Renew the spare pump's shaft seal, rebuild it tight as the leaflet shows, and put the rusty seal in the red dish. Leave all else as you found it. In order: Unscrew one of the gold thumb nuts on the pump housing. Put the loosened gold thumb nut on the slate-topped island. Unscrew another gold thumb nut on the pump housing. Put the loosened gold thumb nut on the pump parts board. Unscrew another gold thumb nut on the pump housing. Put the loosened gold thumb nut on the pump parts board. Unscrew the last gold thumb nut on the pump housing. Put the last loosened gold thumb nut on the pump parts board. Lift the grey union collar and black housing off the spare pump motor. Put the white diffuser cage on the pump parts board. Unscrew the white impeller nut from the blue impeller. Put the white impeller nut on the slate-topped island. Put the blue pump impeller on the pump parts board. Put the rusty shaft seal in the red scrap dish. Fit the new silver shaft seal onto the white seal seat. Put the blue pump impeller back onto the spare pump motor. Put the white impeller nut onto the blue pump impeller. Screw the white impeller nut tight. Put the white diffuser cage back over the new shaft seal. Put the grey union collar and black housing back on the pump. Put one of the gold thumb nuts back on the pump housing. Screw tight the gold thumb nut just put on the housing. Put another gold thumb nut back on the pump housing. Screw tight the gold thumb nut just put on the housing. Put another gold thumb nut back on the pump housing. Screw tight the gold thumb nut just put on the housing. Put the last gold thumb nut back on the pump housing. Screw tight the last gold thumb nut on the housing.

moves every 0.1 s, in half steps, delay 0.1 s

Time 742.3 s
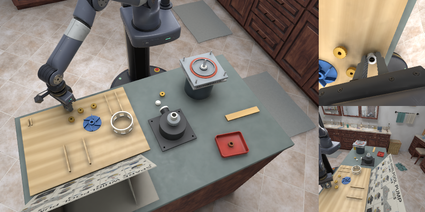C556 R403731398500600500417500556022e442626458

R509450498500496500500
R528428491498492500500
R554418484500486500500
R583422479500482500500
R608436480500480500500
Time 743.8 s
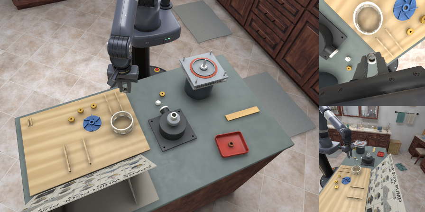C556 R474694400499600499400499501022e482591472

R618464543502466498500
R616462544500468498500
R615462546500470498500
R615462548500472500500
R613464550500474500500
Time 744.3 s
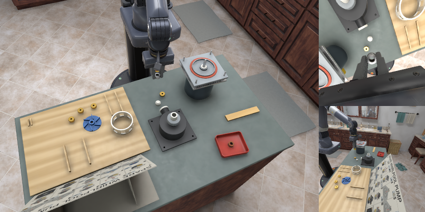C556 R509683413500600500405500468022e497582487

R614464552500474498500
R614466552502476498500
R615468550502480498500
R608474545500482498500
R598480541500486498500
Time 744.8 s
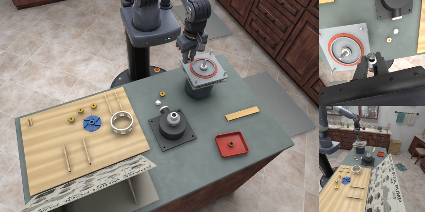C556 R541674427500600500415500448022e505580495

R574486530500490498500
R551490520500492500500
R525496509
R507498503
hold
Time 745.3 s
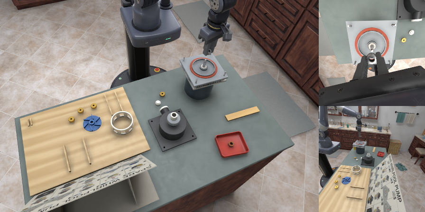C556 R556672433499600500419499442022e510581496

hold
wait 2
R494500499
hold
hold
R498498502
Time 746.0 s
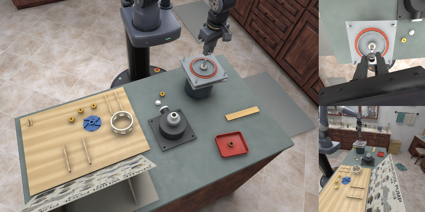C556 R555672433500600500419500442022e509581496

hold
R498500502
R498516502
R498536502
R498544500
R498542500
R498534500
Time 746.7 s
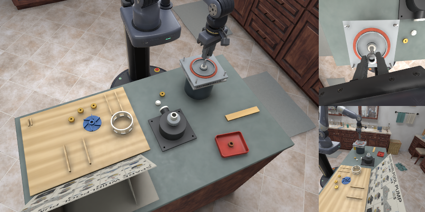C556 R555680433500600500419500442022e511582494

R498526502
R498524502
R498522502
R498524500
R498524500
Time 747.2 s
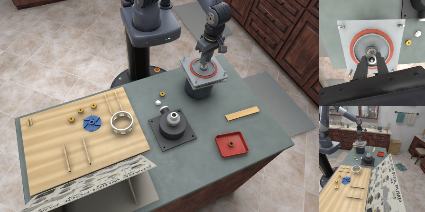C556 R555686433500600500419500442022e513583492

R498522500
R498520500
R498514500
hold
hold
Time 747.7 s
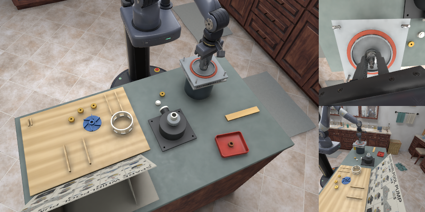C556 R555691433500600500419500442023e514585490

R498502500
R498500500500500500518
hold
hold
hold
hold
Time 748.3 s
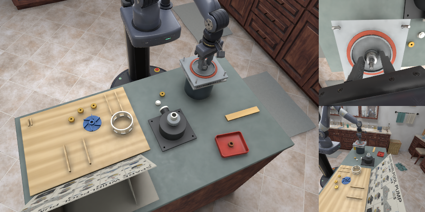C556 R555692433500600500419500442041e514585490

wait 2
R498478502
R498456502
R498442502
R496438501
R480438496500504500500
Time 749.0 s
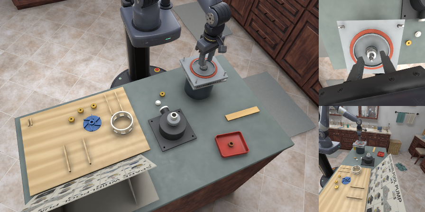C556 R555682433500600499419500442041e511582494

R458440488500510500540
R425460476500514500540
R396480466500516500540
R381500461502518500540
R373512460502520500536
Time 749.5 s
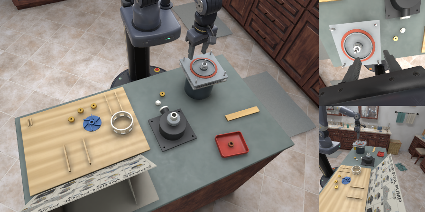C556 R540672427500600499414500450060e504579497

R377524463500522500500
R375530462500524502500
R377534463500526502500
R377536461500530502500
R381538463498532502500
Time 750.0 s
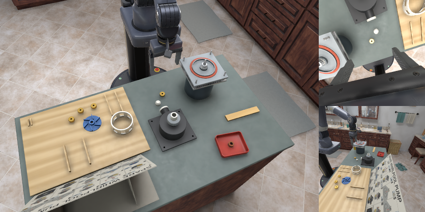C556 R504679415501600501404501472096e492581488

R383540464498532502500
R381542463500530500500
R381544461500530500500
R383544462500530502500
R385546462500530502500
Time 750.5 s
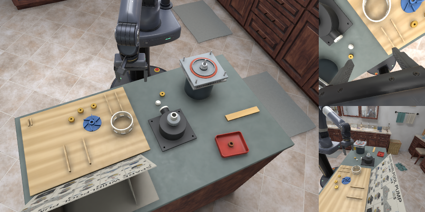C556 R475689406501600500400501498096e482587478

R385552460498528502500
R390554459498524502500
R393560453500522502500
R404564447500520502500
R425572443498516502500
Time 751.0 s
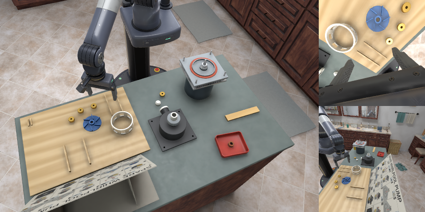C556 R445703394501600500403500523096e467602464

R450572442498514502500
R473560450498510500500
R493542462500506500500
R502520480500504502500
hold
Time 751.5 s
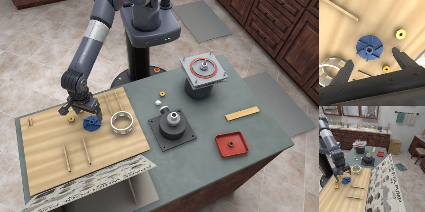C556 R432720380501600501406500534096e458624450

hold
hold
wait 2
R502498502
R504498503
hold
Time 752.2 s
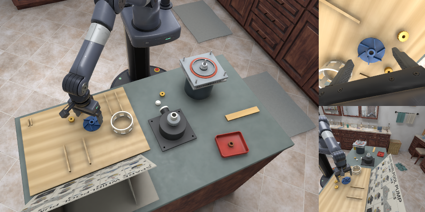C556 R433721380500600500406500534096e459623450

hold
hold
R502520500
R502540500
R502548502
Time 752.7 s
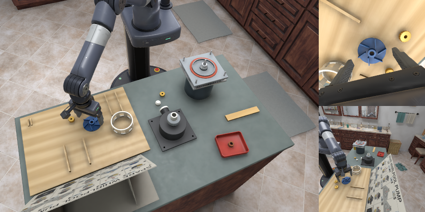C556 R433725379500600500406500534096e458626449

R500540502
R500522502
R500506502
hold
R502498502498500500495
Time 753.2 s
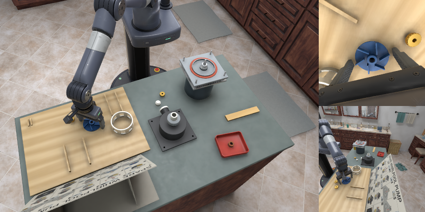C556 R433731379500600500406500534096e458629448

hold
R500496502500500500495
R500498502
R500498502500502500495
hold
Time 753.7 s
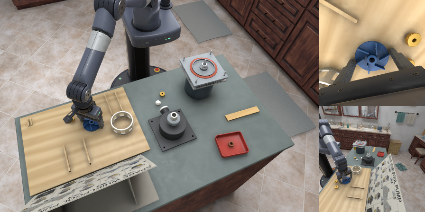C556 R433731380500600500406500534082e458629448

R502498502500500500495
hold
R500498502500500500495
R500498502
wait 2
R504476503500496500500
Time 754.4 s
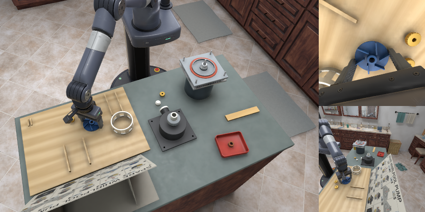C556 R433731380500600500406500535080e458629448

R509450506500494500500
R526424515500490500500
R548412527500486500500
R575410536500480500500
R595418546500478500500
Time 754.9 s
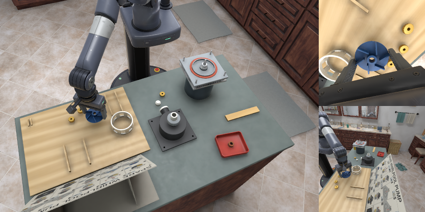C556 R443712384500600499403500524080e465612456

R606432553500476500500
R612440554500472498500
R614446554502468498500
R616450552502466500500
R618452553502464500500
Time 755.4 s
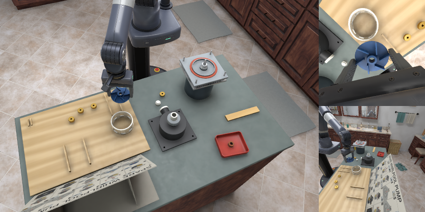C556 R473696398499600499400499497080e481592471

R617456550500464498500
R619454549500462498500
R617456549502462498500
R617458549502464498500
R619458547500466500500
